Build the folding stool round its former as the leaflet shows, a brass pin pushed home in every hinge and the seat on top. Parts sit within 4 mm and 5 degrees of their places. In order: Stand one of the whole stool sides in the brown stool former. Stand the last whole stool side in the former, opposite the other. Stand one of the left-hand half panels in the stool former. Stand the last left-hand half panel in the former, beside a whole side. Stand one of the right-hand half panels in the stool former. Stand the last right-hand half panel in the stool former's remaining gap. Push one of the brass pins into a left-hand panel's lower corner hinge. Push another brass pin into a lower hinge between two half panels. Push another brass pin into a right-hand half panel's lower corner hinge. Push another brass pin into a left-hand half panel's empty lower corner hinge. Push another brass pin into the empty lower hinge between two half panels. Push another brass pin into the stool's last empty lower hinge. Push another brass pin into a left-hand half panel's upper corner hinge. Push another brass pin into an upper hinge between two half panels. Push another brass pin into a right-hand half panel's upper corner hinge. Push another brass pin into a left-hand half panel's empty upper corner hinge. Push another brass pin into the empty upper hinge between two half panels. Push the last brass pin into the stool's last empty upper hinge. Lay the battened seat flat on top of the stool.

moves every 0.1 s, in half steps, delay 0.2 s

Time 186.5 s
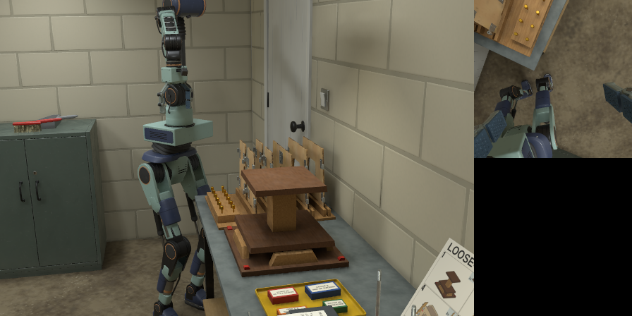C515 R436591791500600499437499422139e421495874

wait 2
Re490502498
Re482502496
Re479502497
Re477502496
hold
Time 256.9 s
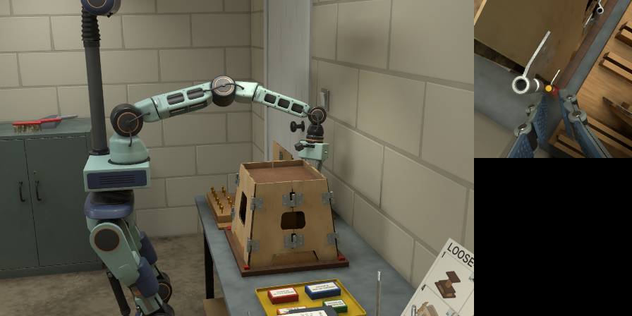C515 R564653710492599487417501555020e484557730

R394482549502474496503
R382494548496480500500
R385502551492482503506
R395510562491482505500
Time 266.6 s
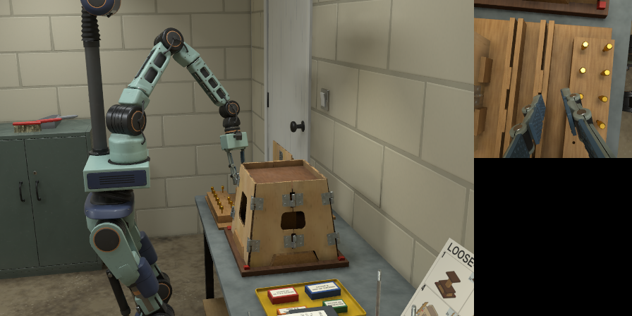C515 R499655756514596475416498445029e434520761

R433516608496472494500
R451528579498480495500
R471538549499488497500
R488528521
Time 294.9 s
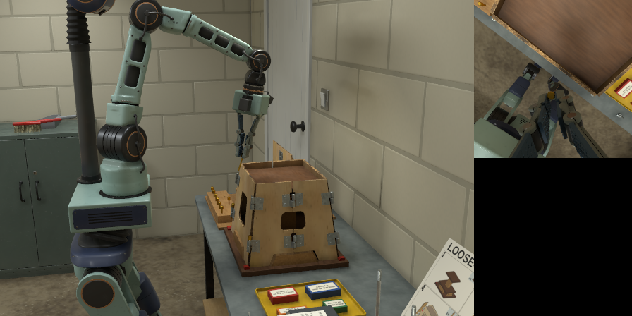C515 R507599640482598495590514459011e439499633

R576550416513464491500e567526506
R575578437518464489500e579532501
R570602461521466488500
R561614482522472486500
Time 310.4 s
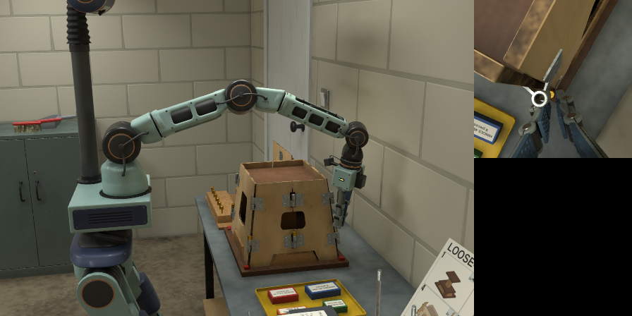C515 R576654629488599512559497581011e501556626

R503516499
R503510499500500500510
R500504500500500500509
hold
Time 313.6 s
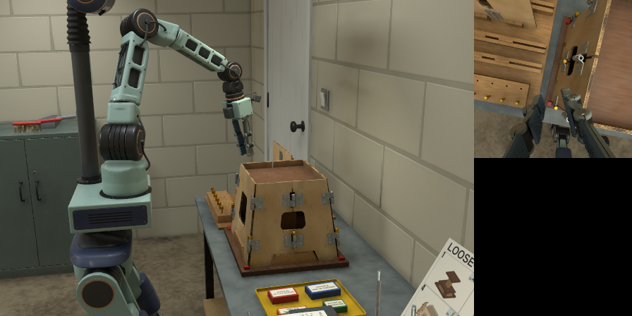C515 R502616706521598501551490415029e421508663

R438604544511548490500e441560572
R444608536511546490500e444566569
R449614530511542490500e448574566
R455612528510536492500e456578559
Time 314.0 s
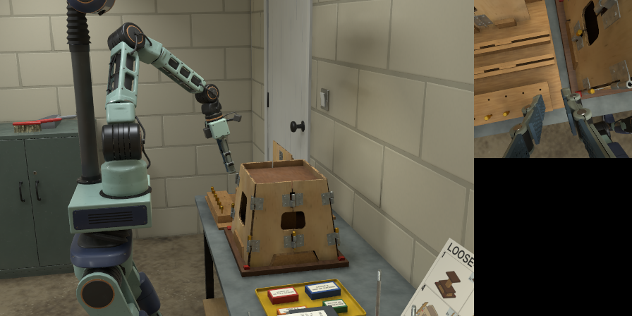C515 R490635717528596498521492402029e411517675

R466596517509526495500e470568546
R480574511506516496500e486550531
R491540505505508498500e498524514
R497512501
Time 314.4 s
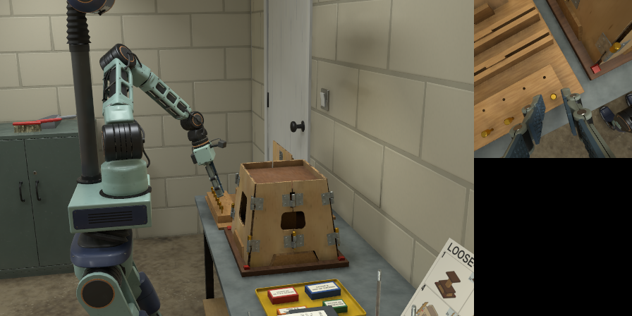C515 R480659722534594496493498400029e401534688

hold
hold
R500514500499498502500
R500528500
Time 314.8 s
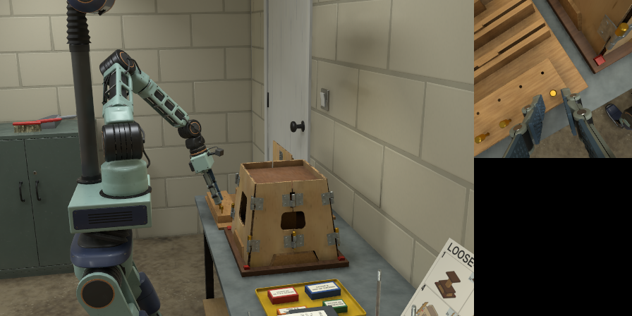C515 R479664722534594497489501401029e401537690

R503534499
R503532499500498500471
R501520498
R500506500500500500500
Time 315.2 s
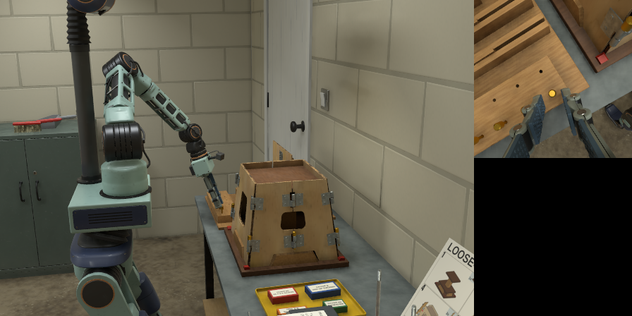C515 R479668722534594497490500400029e403540692

hold
hold
hold
R500494500
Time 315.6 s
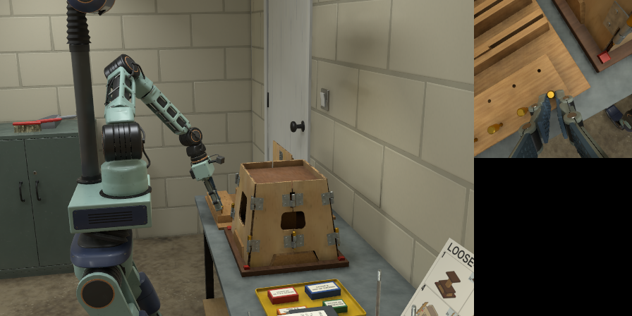C515 R479671722534594497491500400011e403541693

R500468500
R500440496
R502426472496494505500
R502428446492488512500
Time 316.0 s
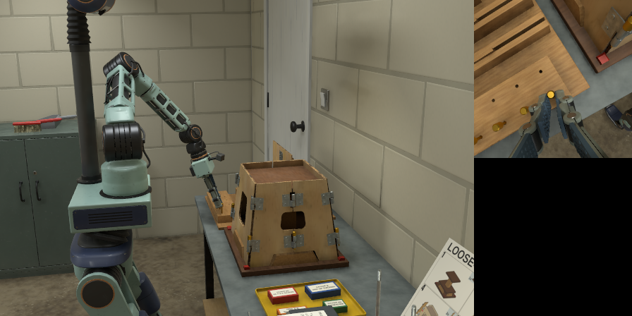C515 R479666722534594497491500400011e403539692

R508436414489482519500
R515442390487474523500e559418432
R519442381489470524500e567420420
R522442385492472523500e567428414
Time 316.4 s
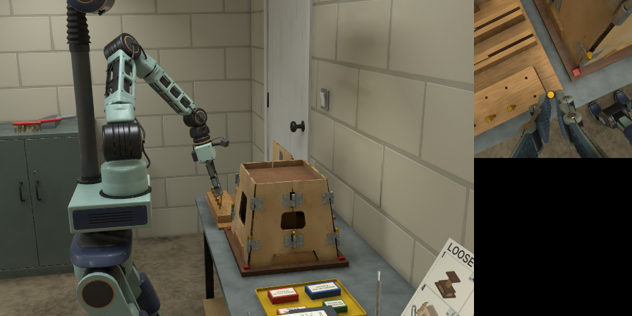C515 R481650705523597495506494400011e411519677

R527438387496470523500e560436406
R528438390500468520500
R527440387501468518500
R525442382502468516500
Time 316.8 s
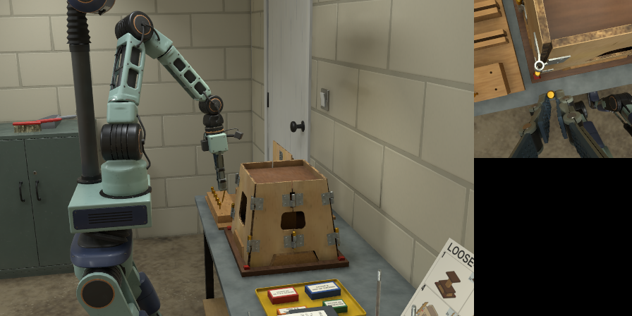C515 R486638683510599497526494404011e422507661

R526448384504468520500
R527450383506468525500
R534452381507468523500
R538454383509468515500
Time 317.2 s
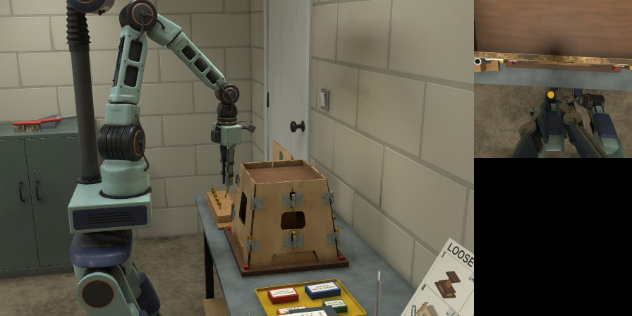C515 R491626658496600501549503413011e429498639

R542452387511464494500
R546454393514460473500
R543470420512466464500
R538488449508476464500
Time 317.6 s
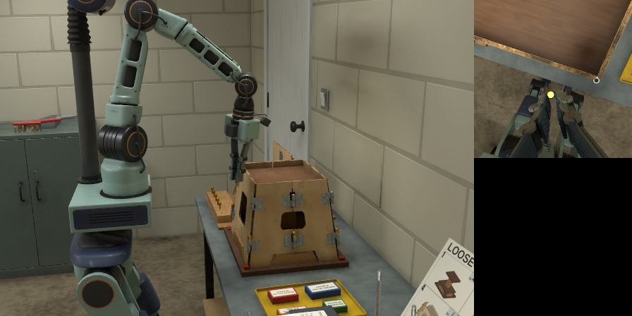C515 R500614631494599509573510432011e431496623

R525500478501488478500
R510500493500496491500
hold
R502500501500500500500
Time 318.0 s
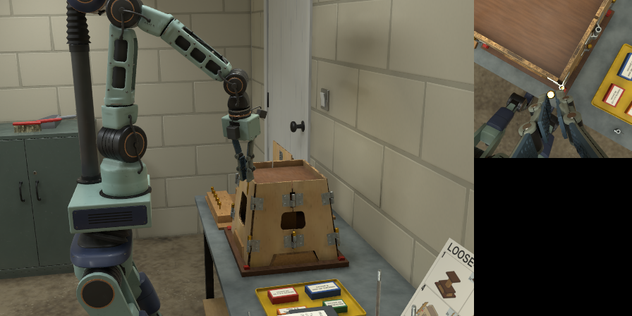C515 R505612624510599513581500442011e425494615

hold
hold
R510502498
R520502496501500503500
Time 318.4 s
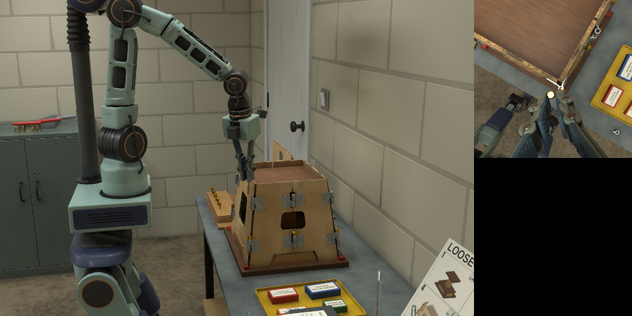C515 R506612624510599513581500442011e425494615

R520502496
R514504498
R506506496
R501508498
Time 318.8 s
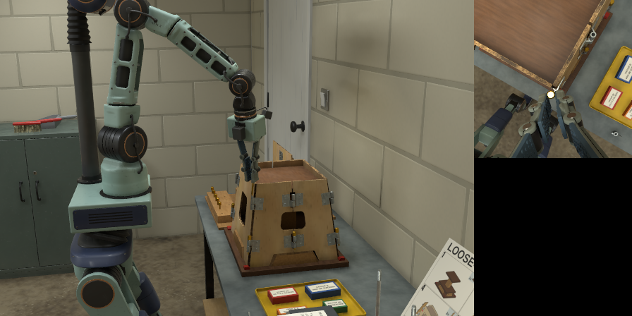C515 R509613623508599513581501442011e429495620

R498508499
R498508499
R500506500
hold
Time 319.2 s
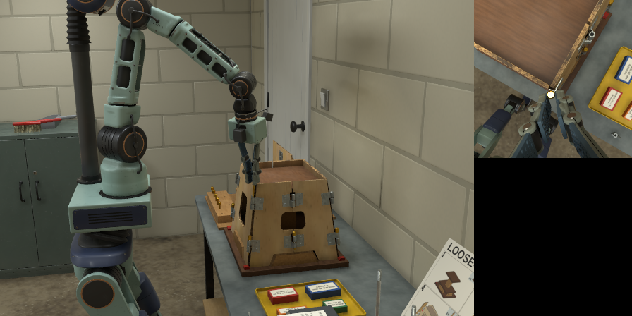C515 R509615623509599513581501442011e431495621

hold
hold
R501508498e507502514
R499514497
R500514500
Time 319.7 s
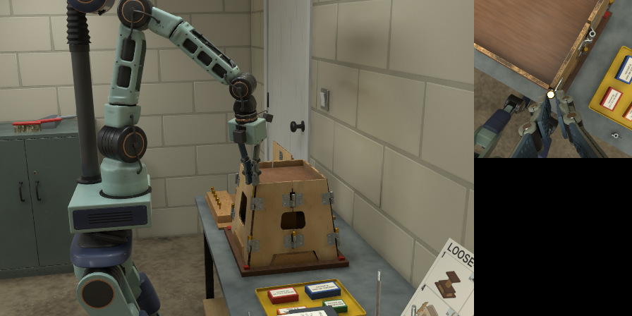C515 R509615623509599513581501442011e432496622

R501514498500500500500
R499514497
R499514497
R498508499
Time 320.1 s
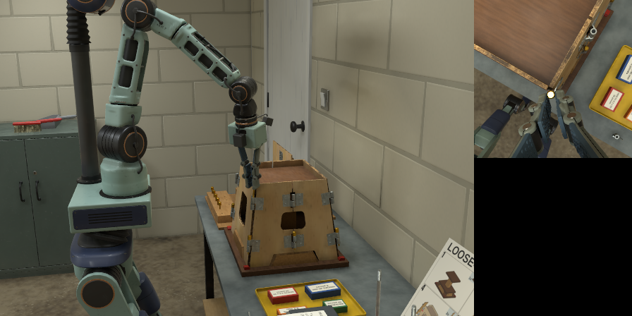C515 R509619622508599513581501442011e435496625

hold
R500500500
hold
R500502500
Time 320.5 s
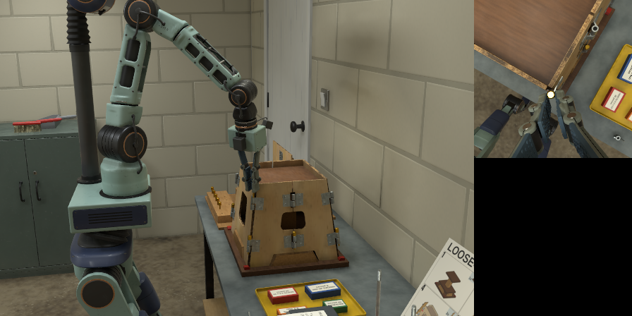C515 R509620622508599513581501442011e435497626

R499510497
R497520497
R497522497
R499518497
R499514497
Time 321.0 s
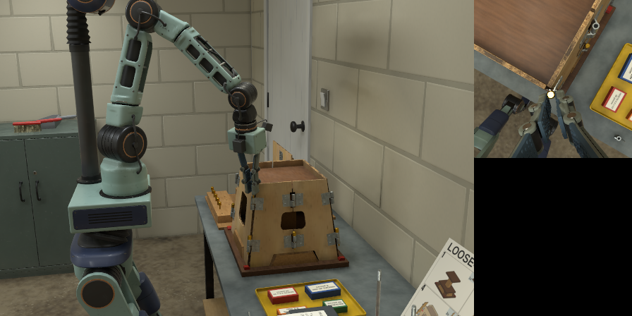C515 R509623621508599514581501442011e437497627

R498510499500500500510
R498506499500500500509
hold
hold
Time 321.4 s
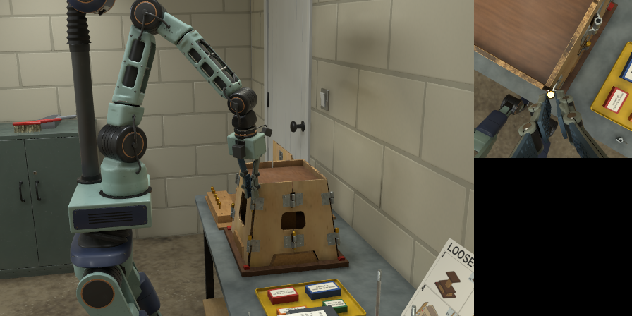C515 R508626621508599514581501442016e439498628

R498496499
R492478494499502502500
R479462493497508507500
R456470511492524518500
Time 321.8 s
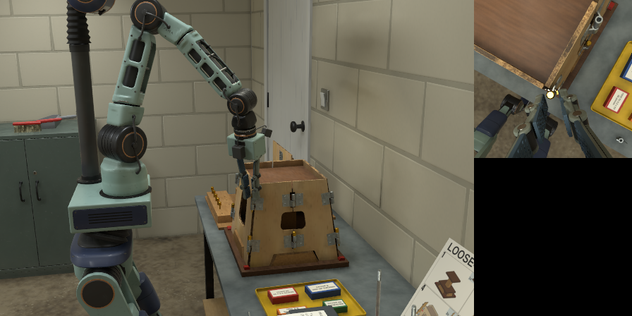C515 R508625621508599513581501442020e437497627

R438492540486540527500
R443510577482542520500
R454520607483536508503
R464526622487528494500e479504541
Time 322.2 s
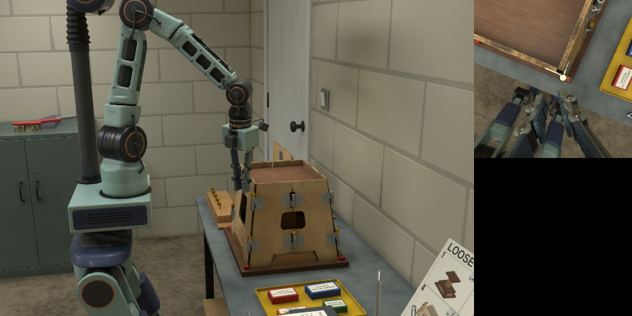C515 R500620624499600507570506429020e432496625

R473528624491522487504
R475528627495520482500
R476530625497520481500
R476532621499520482500
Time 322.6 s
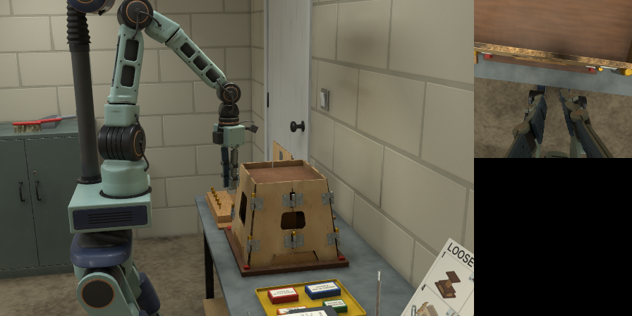C515 R491626652503600496550495414024e426497637

R473536622502522481505e461530590
R474542625504520482500e454540596
R478548622506520483500e456550597
R482550617508518486500e460556587
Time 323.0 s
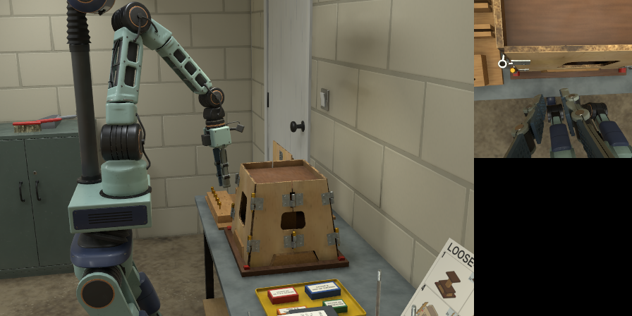C515 R485634679516598493535487407029e418504657

R483552620510516487500
R485552621512516488500
R485554621514516489500
R486558619517516488500
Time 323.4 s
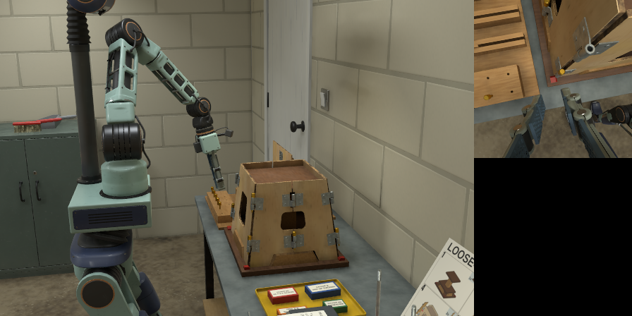C515 R481644702525597494523488403029e411514672

R485560610518514490500
R489560583514510493500
R494556552509506495500
R499534526
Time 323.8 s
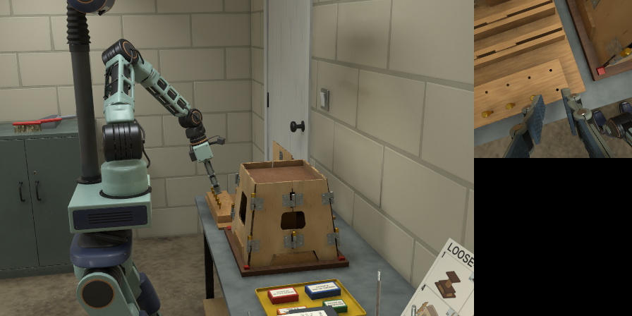C515 R478656727532595500511496401029e404530686

R501510507504500500500
hold
hold
hold
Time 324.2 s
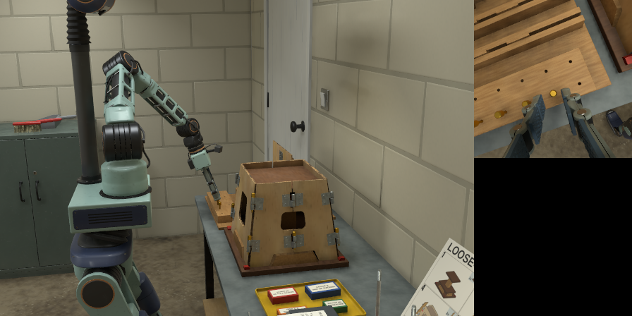C515 R477664734534594502507500400029e403538691

hold
R502514501
R502528501
R502536501
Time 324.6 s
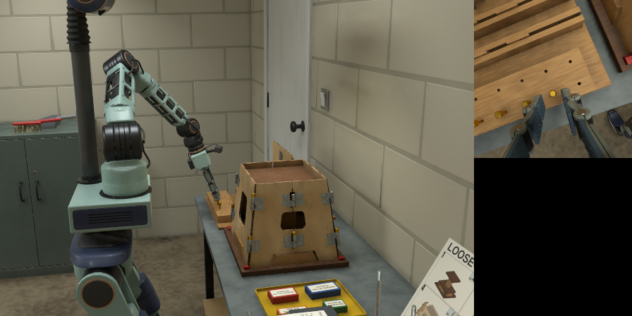C515 R477664734534594503508500400029e403537691

R502530501500500500471
R500518500
R500506500
hold
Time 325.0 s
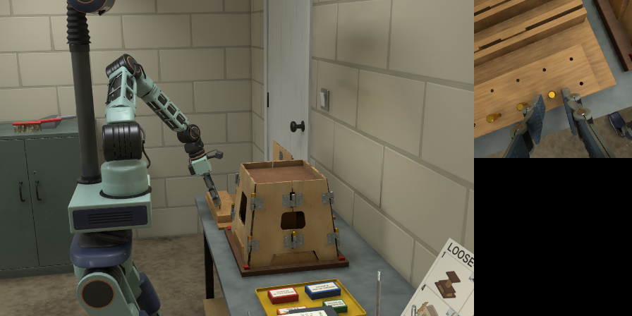C515 R477670734534594503508500400029e405542693

hold
hold
R500494500
R500468500
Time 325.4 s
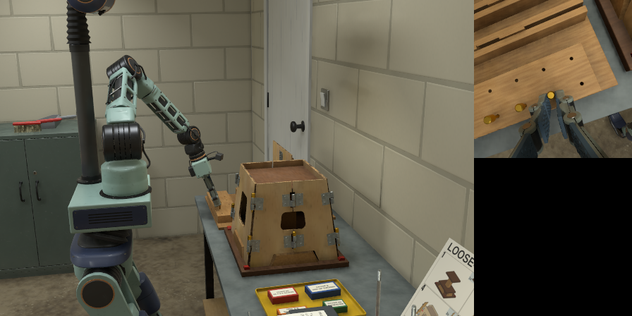C515 R477671734534594503508500400011e405542694

R500438496499498502500e486464478
R502420472495492506500e504440462
R504418447490484513500e530420448
R512422420486474520500e557410433
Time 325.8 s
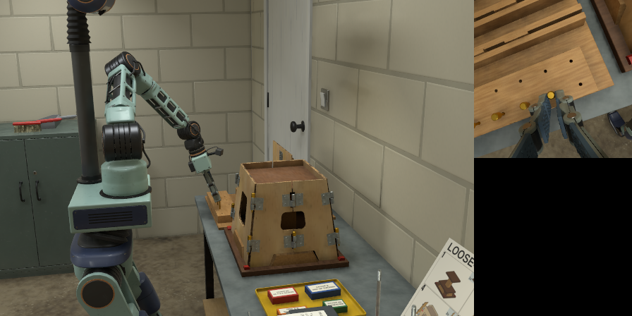C515 R477662733533594503509500400011e404533688

R517426400487466525500e570410422
R521430391486464527500
R525428391487464525500
R530428395490464522500
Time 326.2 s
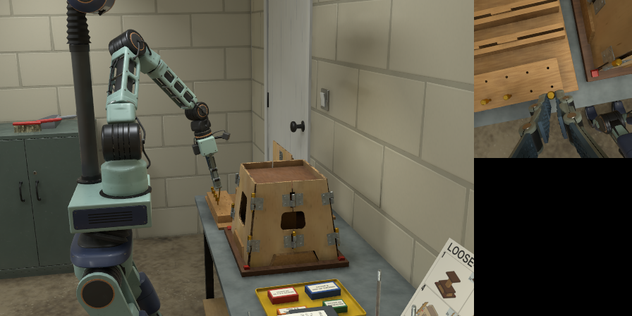C515 R480645715519598501530495405011e418514672

R533426394493464521500
R534426395495464520500
R534426395496464518500
R533426394499462517500
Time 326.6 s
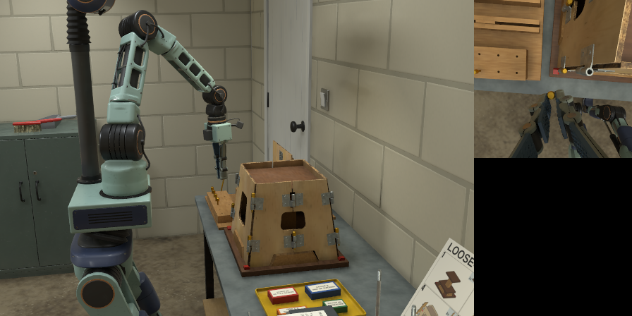C515 R486629692503600498556497417011e428503652

R533428392501460518500
R538432392502462516500
R542436392503462512500e510492463
R551442392505462509500
